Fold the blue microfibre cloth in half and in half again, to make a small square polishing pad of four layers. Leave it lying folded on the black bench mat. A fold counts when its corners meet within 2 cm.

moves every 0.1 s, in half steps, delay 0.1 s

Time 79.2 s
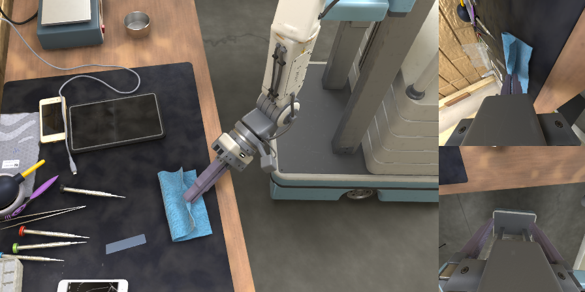C557 R508657492500600500501500600080e550549532 L491697348432546443549586512002e538595392

hold
hold
hold
hold
L503500501
L505498502500500500526
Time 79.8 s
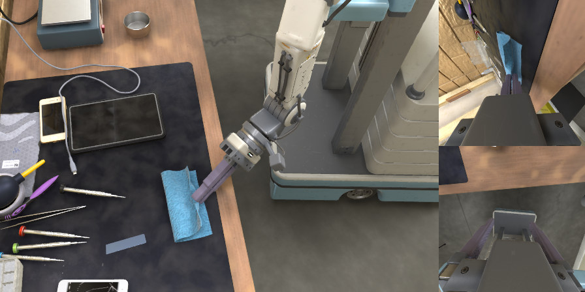C557 R508657492500600500501500600080e550549532 L493698349433545441549587511002e538596391

L503494501
L503498501
L499498503
L502492504
L517486507
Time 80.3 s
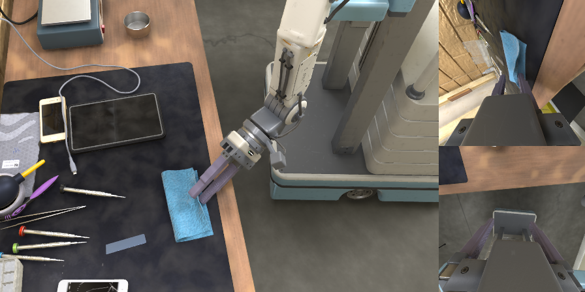C557 R508657492500600500501500600080e550549532 L493696349433545441548587511028e539594392

L531480508
L539478509504496500500
L533478508511492499500
L522480504520484499500
L514482502526476498500
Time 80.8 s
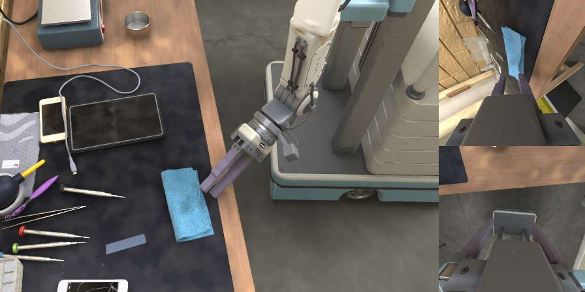C557 R508657492500600500501500600080e550549532 L500692350436549441548586518028e543588394

L506482499529470496500
L504482495531468495500
L500484491531466495500
L499486489532466497500
L496486488533464499500
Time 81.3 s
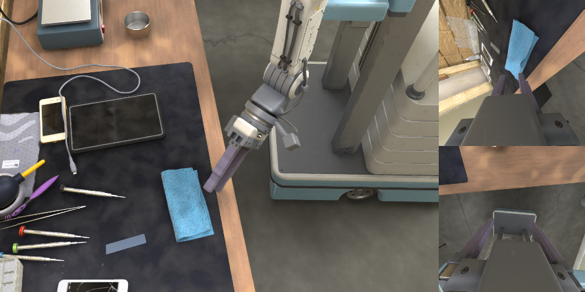C557 R508657492500600500501500600080e550549532 L501688349451564440543577548028e540576403

L493488486533464499500
L492490484531466500500
L489492483532466501500
L490494480532466501500
L486494478533468503500
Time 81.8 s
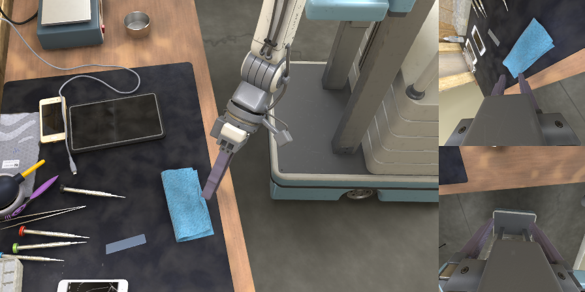C557 R508657492500600500501500600080e550549532 L499686345466578447526562574028e539572408

L486498478534468505500
L487500475534468505500
L487504475537470506500
L486504473538472507500
L484508474537474510500
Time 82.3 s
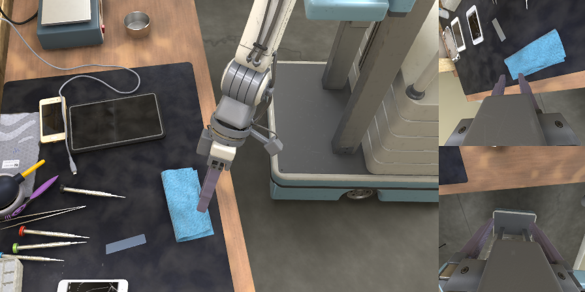C557 R508657492500600500501500600080e550549532 L496687340474589462505541591028e538575405

L484510474538474512500
L484514474538476512500
L484514474539478514500
L486516473539480514500
L488518477538482512500
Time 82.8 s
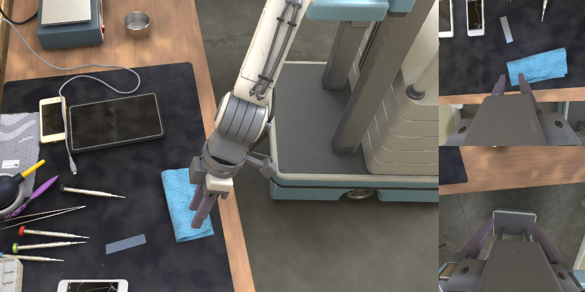C557 R508657492500600500501500600080e550549532 L492689334470594483485513598028e539585397

L490518480532486510500
L493514486524490508500
L497508490514494506500
hold
hold
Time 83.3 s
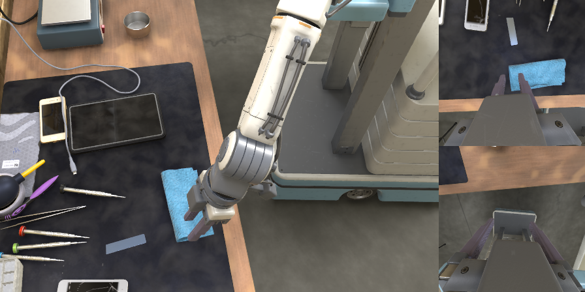C557 R508657492500600500501500600080e550549532 L491692331466594497478495597028e540596391

hold
L501518502500494500500
L503538505500490500500
L503550505500490500500
L502548504
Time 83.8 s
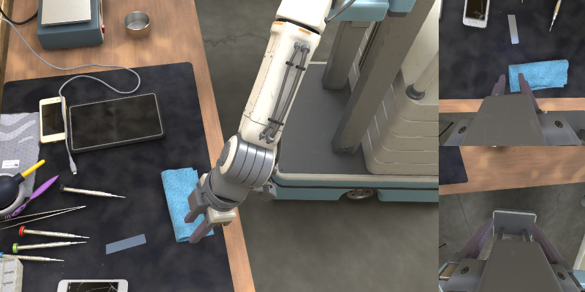C557 R508657492500600500501500600080e550549532 L491697332466594496474495596028e539597390

L501536502
L501526502
L500514500
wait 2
L501508502
L500508504500500500497
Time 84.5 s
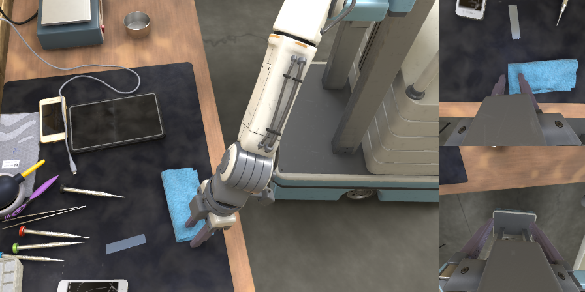C557 R508657492500600500501500600080e550549532 L491701332465594495473495596028e539600390

L499508507
L498508510500500500497
L497508511501500497497
L497508511501500497497
L498508513502500499497
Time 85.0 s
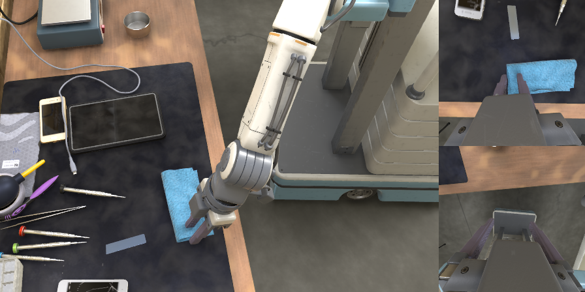C557 R508657492500600500501500600080e550549532 L491701333466594495472495596020e538599390

L497508513500500500497
L497508513500500500497
L498508510502500499497
L499508507502500499497
L501508506502500499497
